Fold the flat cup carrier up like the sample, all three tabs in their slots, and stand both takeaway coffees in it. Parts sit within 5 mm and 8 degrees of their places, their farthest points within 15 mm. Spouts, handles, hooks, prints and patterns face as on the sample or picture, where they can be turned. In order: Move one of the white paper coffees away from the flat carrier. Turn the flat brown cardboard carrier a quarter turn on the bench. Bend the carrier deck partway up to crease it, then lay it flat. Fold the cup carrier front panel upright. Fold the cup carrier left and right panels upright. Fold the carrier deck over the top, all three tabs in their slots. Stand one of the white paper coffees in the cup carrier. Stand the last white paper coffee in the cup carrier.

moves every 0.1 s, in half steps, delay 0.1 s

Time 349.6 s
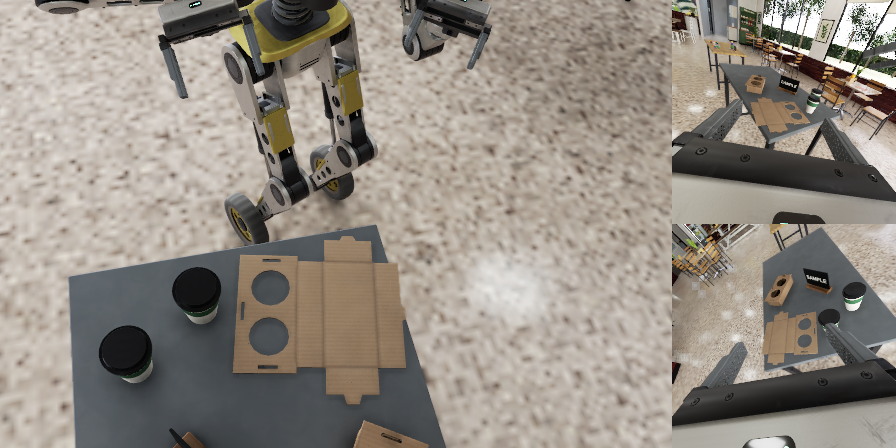C559 R470679412533551420406524477110e395690474 L562699456461511408408500539110e574760531

hold
B500500494
B500500480
B500500462
R497500501 L498500499 B500500448
R497500501 B500500444
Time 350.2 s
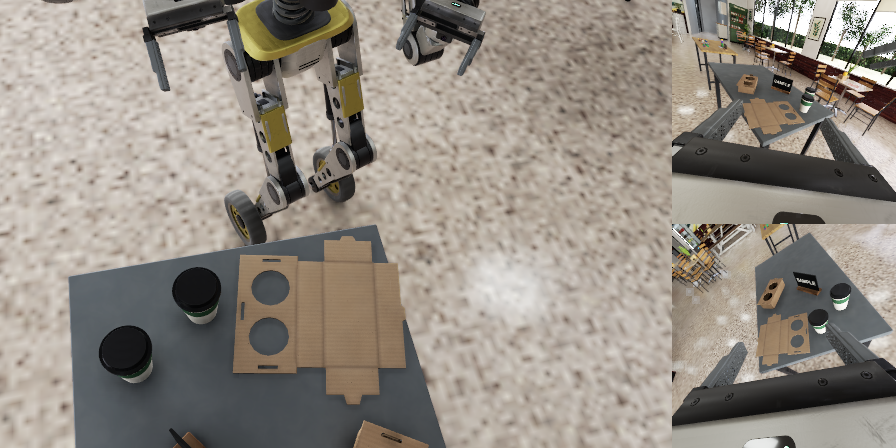C559 R461679415526551418404524484110e392690481 L556699452454511412411500546110e574760526

L498500499 B500500449
B500500461
B500500480
L502500501 B504500490
R503500499 L504500501 B514500484
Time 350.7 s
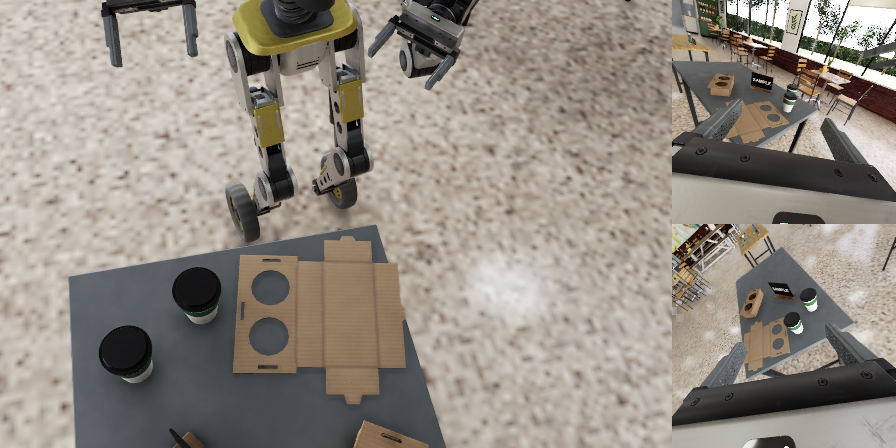C559 R444679423515550415403524498110e384690500 L543699445442511419419500558110e571760515

B527499467
R499502496 L499502496 B539498452
B548498441
L499500497 B554497433
B556496430
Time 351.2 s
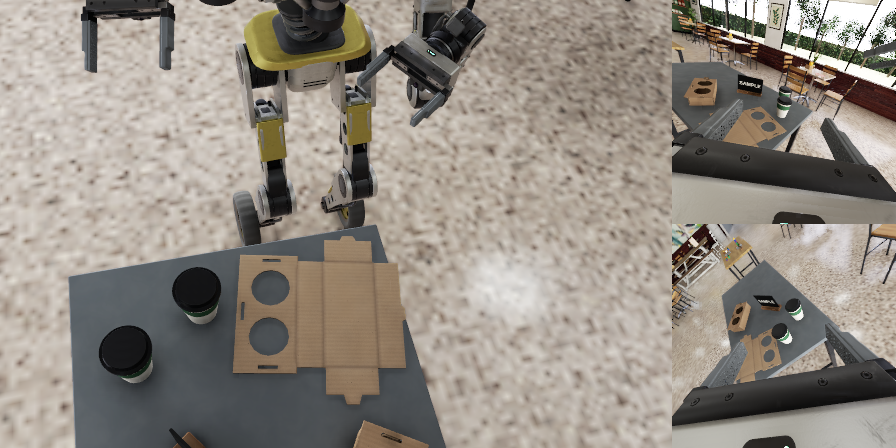C559 R433678416501550414404524514110e386690502 L535699423430511429429500570110e574760492

B555496432
B550497437
R499500502 B543498446
B533499458
B521499473
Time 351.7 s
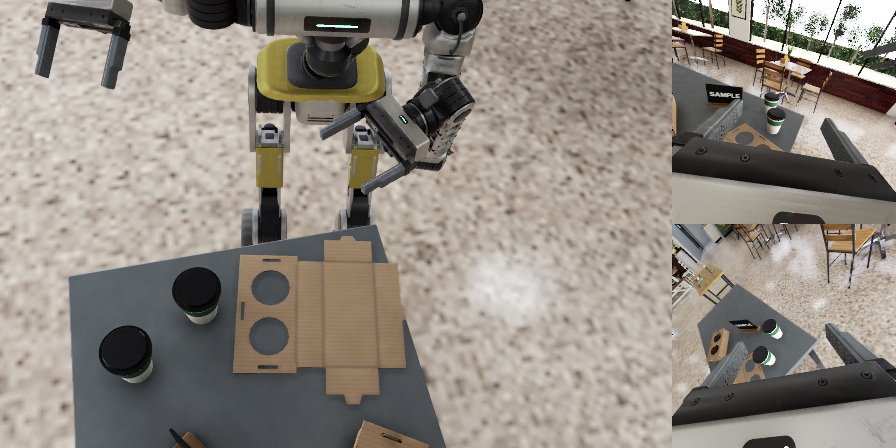C559 R415679410480551416410524536110e390691505 L516699392415511448447500585110e569760449

R501498503
R502498501 L503498503
hold
hold
hold
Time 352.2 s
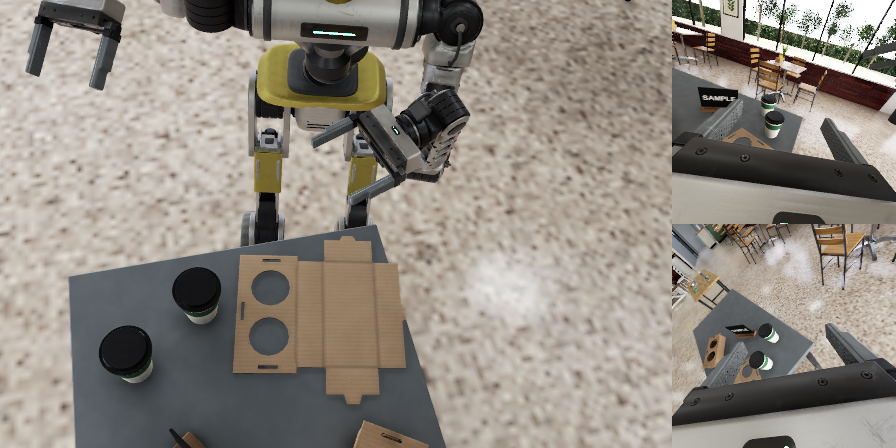C559 R413678410478550417411524538110e390690505 L513699389414511450450500587110e567760441

hold
hold
R501500498
R502500492502496501500
R505500483504490501500
R510502470505482504500
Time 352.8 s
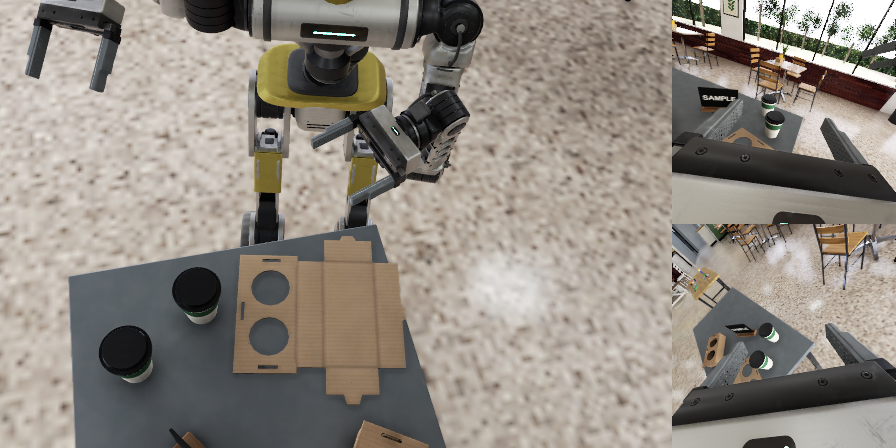C559 R413678408479551417410524537110e390690504 L513699389414511450450500587110e568760441

R514504456507476504500
R520508443509470505500
R528512433510464507500
R535516423510460507500
R540524414510456507500
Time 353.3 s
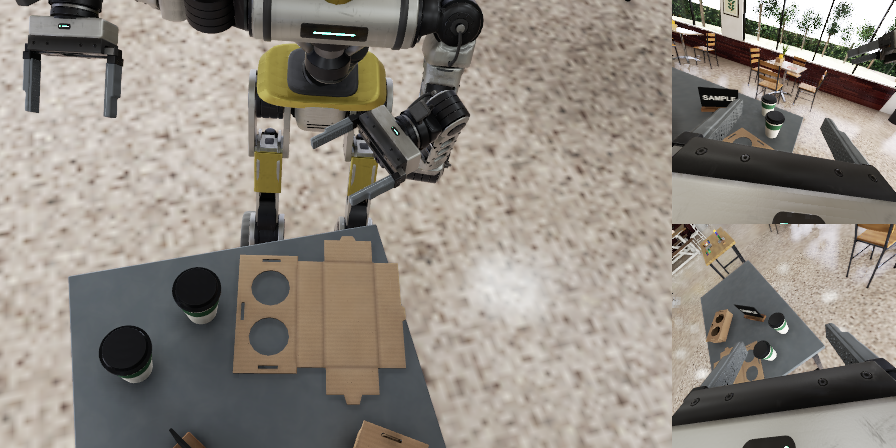C559 R419680394499557418402517512110e386689491 L513699389414511450450500587110e568760441

R546536408508452509500
R556544404508450509500
R564554405508450509500
R572564405506452508500e516518398 Le500500500
R577572411503452509500
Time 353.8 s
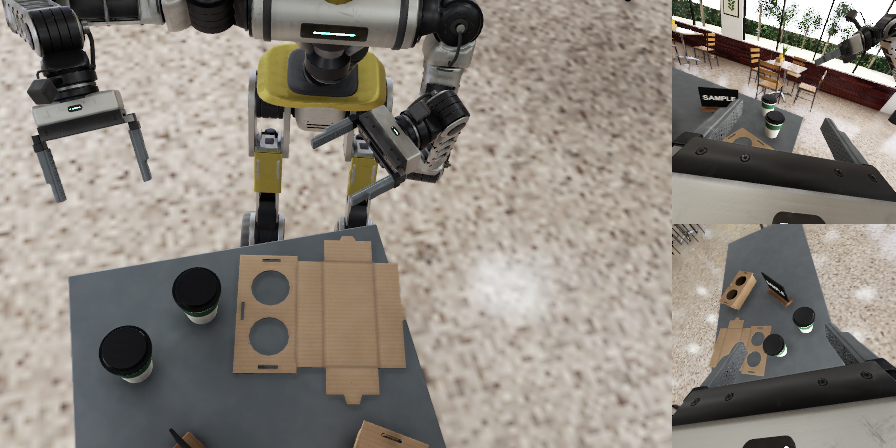C559 R434693368530565431406510468110e385692463 L513699389414511450450500587110e568760441

R582576421501454509500
R585582431500456506500
R585580439500460506500
R581580450498464508500e540528433
R575574461496468507500e539522443
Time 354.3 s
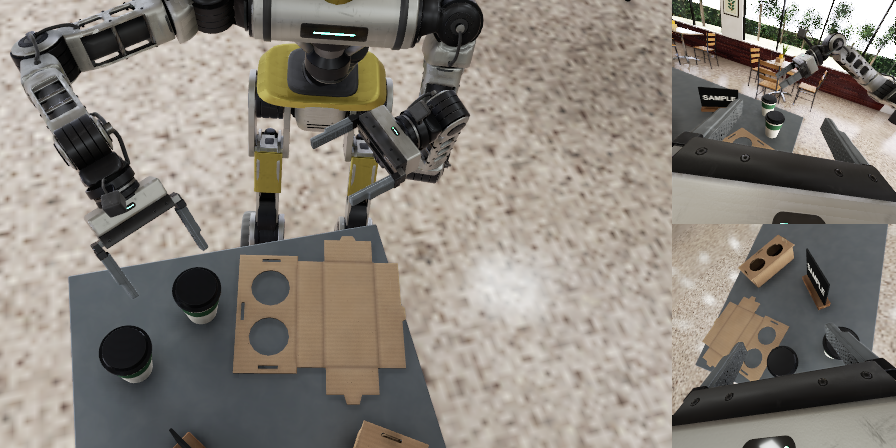C559 R456714349551569449426505433110e394699438 L513699389414511450450500587110e567760441

R566564471498472506500e535518455
R555554480499478504500e533520462
R542542486497484501500e525518474
R528528492497488501500
R514512496
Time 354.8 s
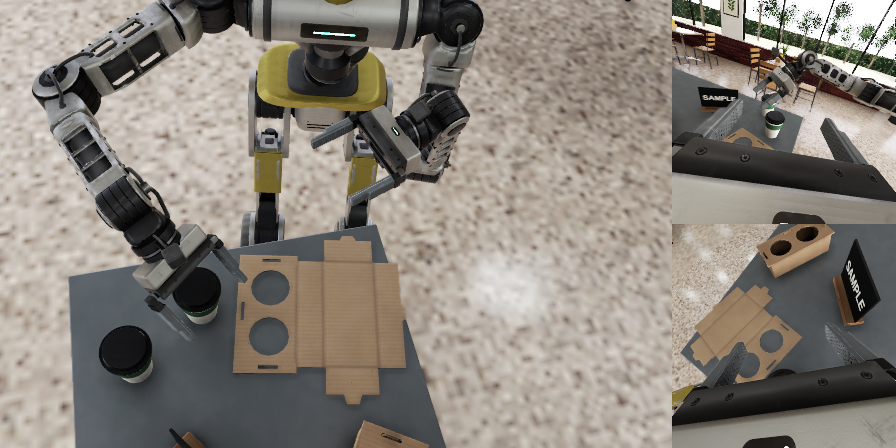C559 R472729342558570459442501418110e404705426 L513699389414511450450500587110e567760441

R504504499
hold
hold
hold
R493500510500504500500
R484500524500510500500
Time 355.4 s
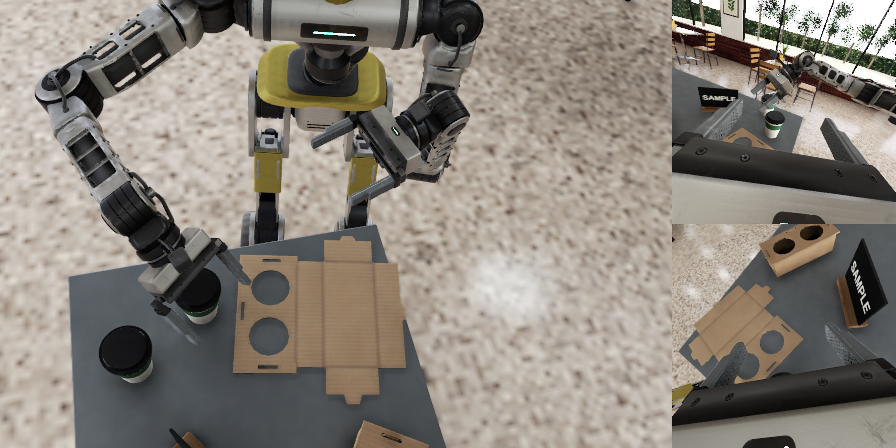C559 R473730342558571460443500418110e405706425 L513699389414511450450500587110e568760441

R471500545502518501500
R460502561502524501500
R452504571500528500500
R449504574501530503500
R452502573502530501500
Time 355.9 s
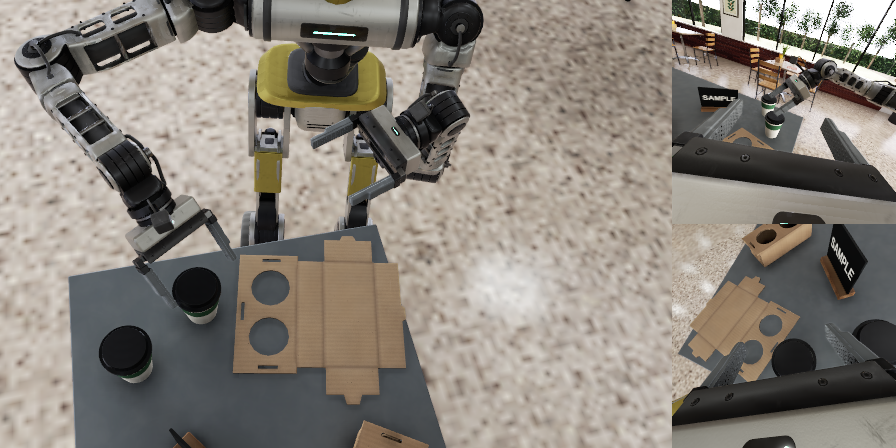C559 R463731357548571449427500431110e394703439 L513699389414511450450500587110e568760441

R455506568502528501500
R465512552502524501500
R481520527502518501500
R497530501
R510534482500504500500
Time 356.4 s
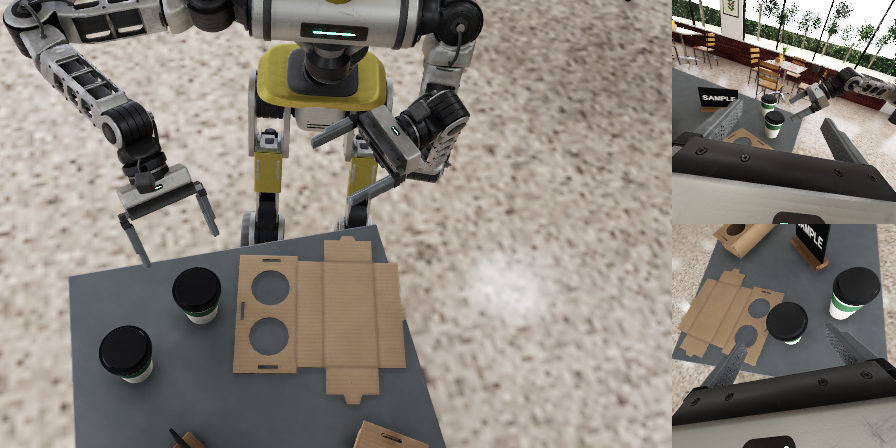C559 R454734370536572440414500449110e387699457 L513699389414511450450500587110e568760441

R511528478
R509518484500500500500
R504510493
hold
hold
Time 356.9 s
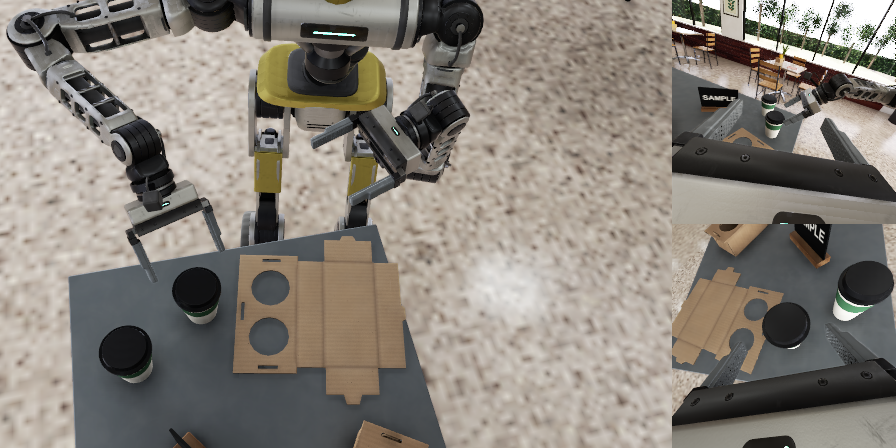C559 R456739366535572440414500449110e388702453 L513699389414511450450500587110e568760441

hold
R502504492
R505512485
R510526476
R514534469
R517538466
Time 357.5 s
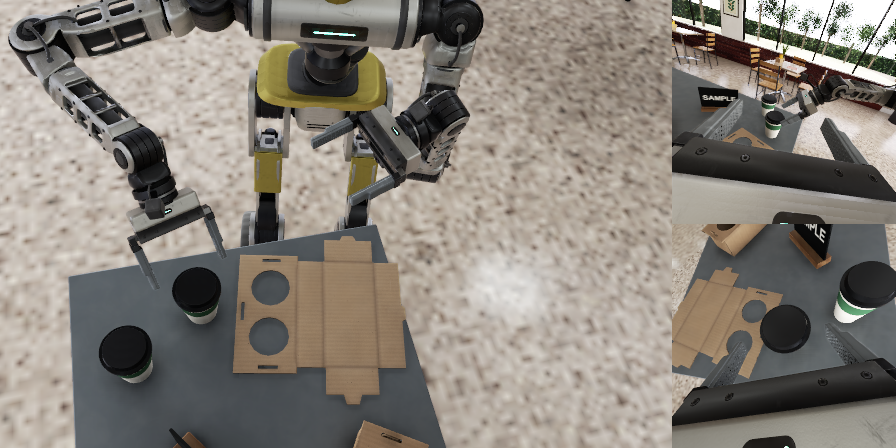C559 R457742363535572440414500449110e389704450 L513699389414511450450500587110e568760441

R519538468
R514528475
R509518484
R504510493
hold
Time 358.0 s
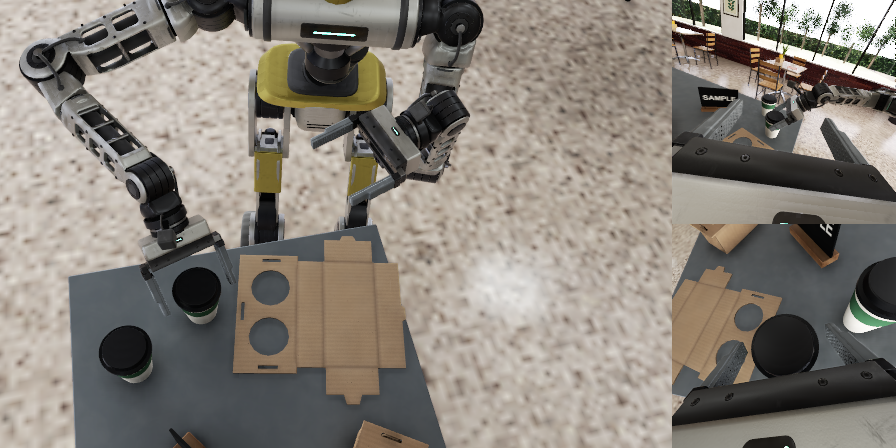C559 R461751356535572440414500449110e394709443 L513699389414511450450500587110e568760441

hold
R500498500500500500485
hold
hold
hold
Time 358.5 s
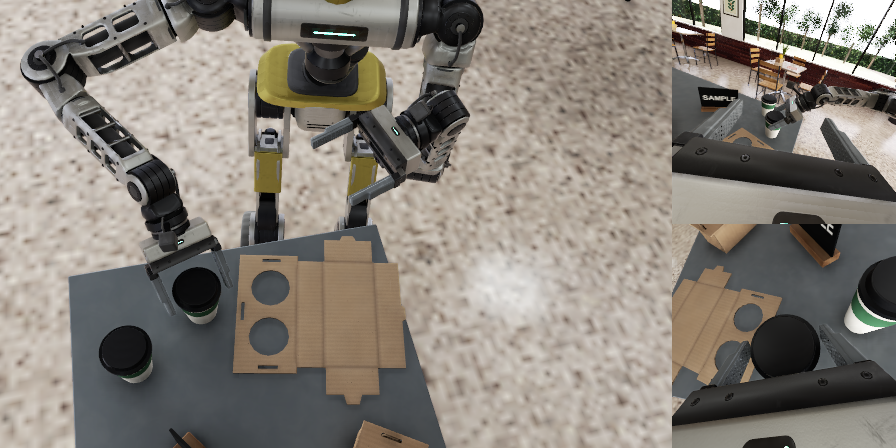C559 R461751356535572440414500449095e394710442 L513699389414511450450500587110e568760441

R500500500500500500484
hold
hold
hold
R500490500
R496480501e496484501
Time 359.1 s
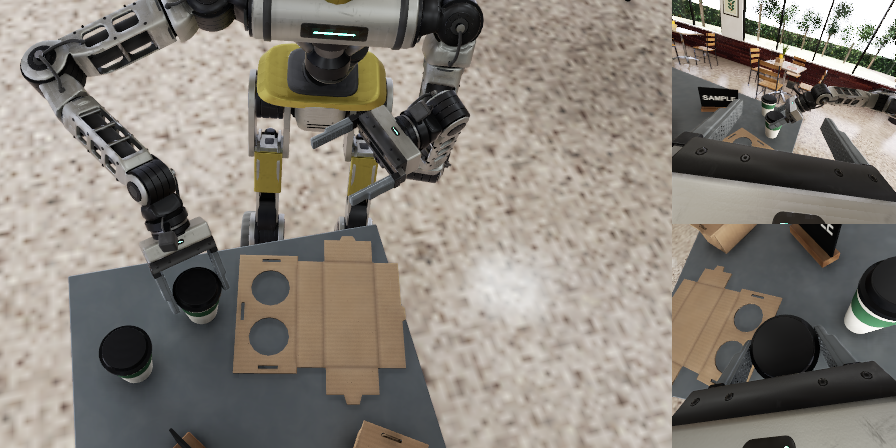C559 R461751356535572440414500449081e394709442 L513699389414511450450500587110e568760441

R483472501500498500500
R465472504500496500500
R444480505500494500500
R425490505500492500500
R414496506500490500500
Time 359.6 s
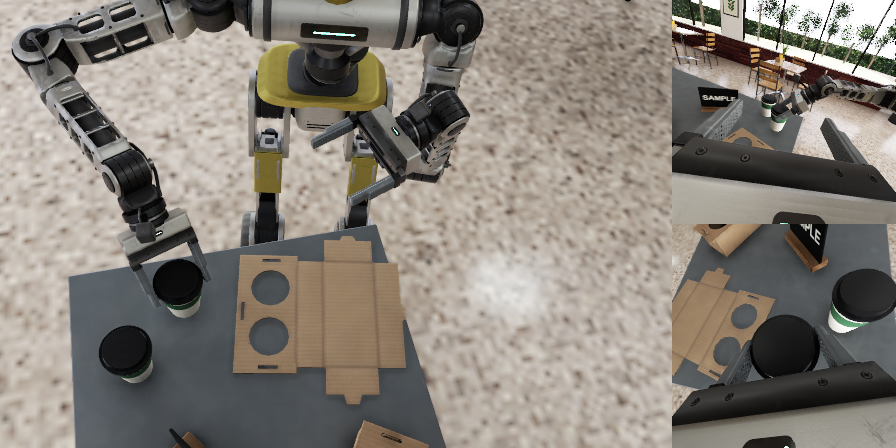C559 R452745356537572441416500446081e391705447 L513699389414511450450500587110e568760441

R412500508500490500500
R411502509500490500500
R415502509500490500500
R429508507500492500500
R446516506500494500500
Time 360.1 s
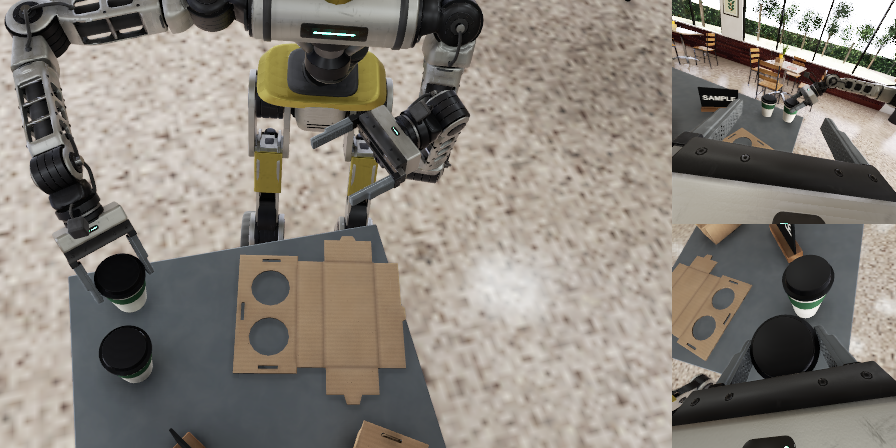C559 R428745358542572445421500439081e387701458 L513699389414511450450500587110e568760441

R468522502
R485526500
R497522501499500502500
R500512500
hold
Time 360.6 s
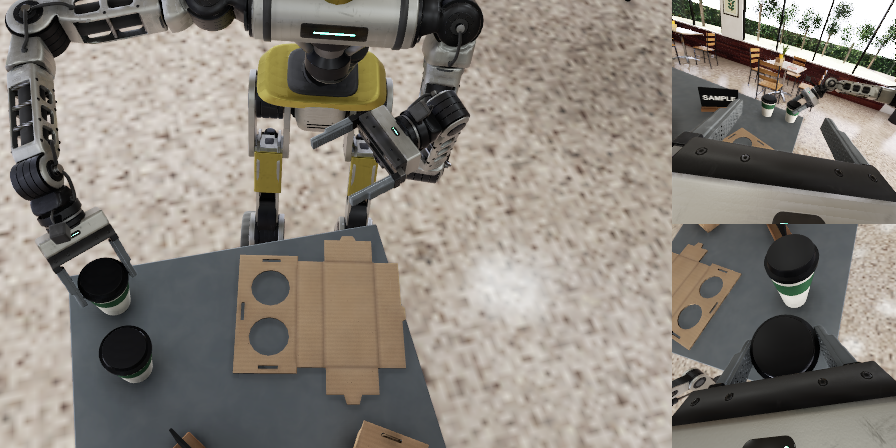C559 R422751359543572446422500438081e386701459 L513699389414511450450500587110e568760441

R500502500
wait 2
R502500501500500500517
hold
R500500500
hold
